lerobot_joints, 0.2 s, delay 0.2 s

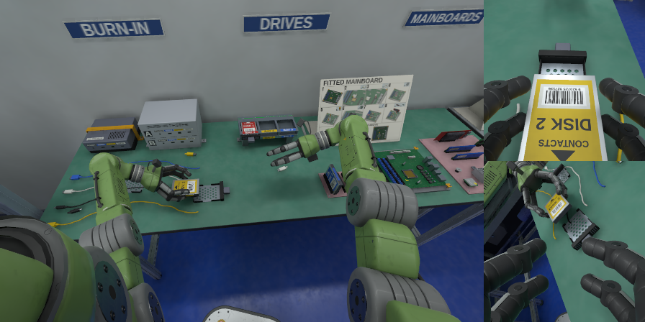R joints 2 39 45 1 110 -131 81, 597 3 1035, -25 87 -42, 75 -10 -66, 29, tips 18 -22 147, 18 23 147, -18 23 147, -18 -23 146. L joints 42 1 68 16 107 -138 34, 497 307 926, 24 -82 -53, -96 -29 0, 57, tips 18 37 147, 18 -37 147, -18 -40 147, -18 40 147. Torso joints 735. Base. Camera 111 17 1578, 63 13 -76, 20 -98 0
{"right_j1.pos": 1.9, "right_j2.pos": 38.8, "right_j3.pos": 44.8, "right_j4.pos": 1.0, "right_j5.pos": 109.9, "right_j6.pos": -130.6, "right_j7.pos": 80.9, "right_grip.pos": 23, "right_thumb_x.pos": 18.4, "right_thumb_y.pos": -22.4, "right_thumb_z.pos": 146.8, "right_index_x.pos": 18.4, "right_index_y.pos": 23.0, "right_index_z.pos": 146.6, "right_middle_x.pos": -18.4, "right_middle_y.pos": 22.5, "right_middle_z.pos": 146.5, "right_ring_x.pos": -18.4, "right_ring_y.pos": -22.8, "right_ring_z.pos": 146.3, "left_j1.pos": 41.6, "left_j2.pos": 0.6, "left_j3.pos": 68.1, "left_j4.pos": 15.7, "left_j5.pos": 106.5, "left_j6.pos": -137.9, "left_j7.pos": 33.8, "left_grip.pos": 45, "left_thumb_x.pos": 18.4, "left_thumb_y.pos": 36.8, "left_thumb_z.pos": 146.7, "left_index_x.pos": 18.4, "left_index_y.pos": -36.5, "left_index_z.pos": 146.8, "left_middle_x.pos": -18.4, "left_middle_y.pos": -39.9, "left_middle_z.pos": 146.7, "left_ring_x.pos": -18.4, "left_ring_y.pos": 39.5, "left_ring_z.pos": 146.5, "t1.pos": 735.2, "forward.pos": 0.0, "left.pos": 0.0, "turn_left.pos": 0.0}

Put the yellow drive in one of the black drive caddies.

{"right_j1.pos": 1.8, "right_j2.pos": 38.8, "right_j3.pos": 44.9, "right_j4.pos": 1.0, "right_j5.pos": 109.9, "right_j6.pos": -130.6, "right_j7.pos": 80.9, "right_grip.pos": 24, "right_thumb_x.pos": 18.4, "right_thumb_y.pos": -22.6, "right_thumb_z.pos": 146.8, "right_index_x.pos": 18.4, "right_index_y.pos": 22.9, "right_index_z.pos": 146.5, "right_middle_x.pos": -18.4, "right_middle_y.pos": 23.1, "right_middle_z.pos": 146.5, "right_ring_x.pos": -18.4, "right_ring_y.pos": -22.9, "right_ring_z.pos": 146.0, "left_j1.pos": 34.7, "left_j2.pos": -4.6, "left_j3.pos": 66.4, "left_j4.pos": 21.6, "left_j5.pos": 102.1, "left_j6.pos": -126.7, "left_j7.pos": 29.7, "left_grip.pos": 46, "left_thumb_x.pos": 18.4, "left_thumb_y.pos": 36.9, "left_thumb_z.pos": 146.7, "left_index_x.pos": 18.4, "left_index_y.pos": -37.0, "left_index_z.pos": 146.9, "left_middle_x.pos": -18.4, "left_middle_y.pos": -1.9, "left_middle_z.pos": 135.7, "left_ring_x.pos": -18.4, "left_ring_y.pos": 0.5, "left_ring_z.pos": 135.5, "t1.pos": 735.2, "forward.pos": 0.0, "left.pos": 0.0, "turn_left.pos": 0.0}
